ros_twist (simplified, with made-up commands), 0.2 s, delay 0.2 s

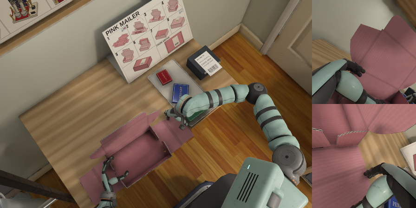R 497 -97 891, -34 -14 -93, 86 35 -37, 81, tips 12 -10 103, 17 88 105, 2 91 104. L 494 231 936, 15 -98 -12, -99 -15 -8, 73, tips 20 4 103, 18 -81 105, 3 -81 105. Base. Camera 217 257 2222, 28 -23 -93, -64 -77 0

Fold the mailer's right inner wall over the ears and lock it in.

right_twist: {linear: {x: 0.000, y: 0.000, z: 0.000}, angular: {x: 0.00, y: 0.00, z: 0.00}}
right_gripper: {position: 0.081}
right_thumb: {thumb_x: 0.000, thumb_y: 0.000, thumb_z: 0.000}
right_index: {index_x: 0.005, index_y: 0.004, index_z: 0.001}
right_middle: {middle_x: 0.000, middle_y: 0.000, middle_z: 0.000}
left_twist: {linear: {x: 0.000, y: 0.000, z: 0.000}, angular: {x: 0.00, y: 0.00, z: 0.00}}
left_gripper: {position: 0.076}
left_thumb: {thumb_x: 0.000, thumb_y: 0.000, thumb_z: 0.000}
left_index: {index_x: 0.000, index_y: 0.000, index_z: 0.000}
left_middle: {middle_x: 0.000, middle_y: 0.000, middle_z: 0.000}
cmd_vel: {linear: {x: 0.000, y: 0.000}, angular: {z: 0.00}}
